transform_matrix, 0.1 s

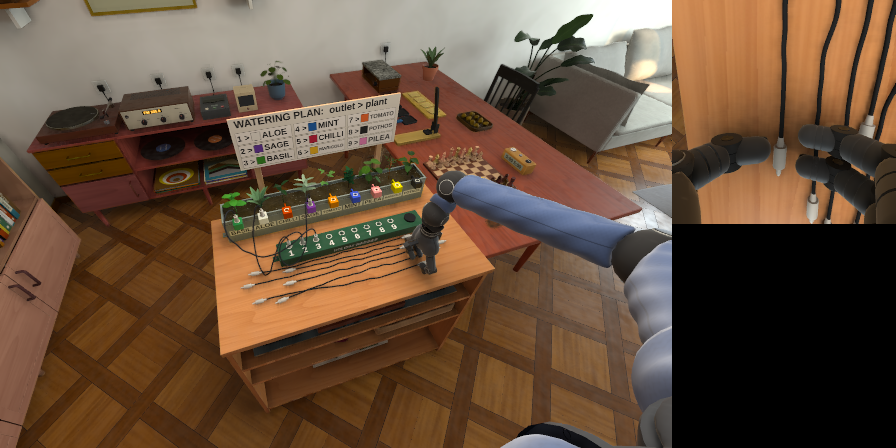R 744 -405 21, 6 -2 -100, 98 17 6, 23, tips 0 -23 158, 15 22 160, -15 22 160. Base. Camera 136 -20 920, 68 -9 -73, -14 -99 0
matrix: -0.172 0.983 0.065 0.744 0.984 0.174 -0.025 -0.405 -0.036 0.059 -0.998 0.021; gripper: 0.023; thumb: 0.000 -0.023 0.158; index: 0.015 0.022 0.160; middle: -0.015 0.022 0.160
base: 0.000 0.000 0.000

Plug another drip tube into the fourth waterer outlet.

matrix: -0.172 0.983 0.066 0.744 0.985 0.174 -0.022 -0.406 -0.033 0.062 -0.998 0.008; gripper: 0.017; thumb: 0.000 -0.017 0.158; index: 0.015 0.018 0.160; middle: -0.015 0.018 0.160
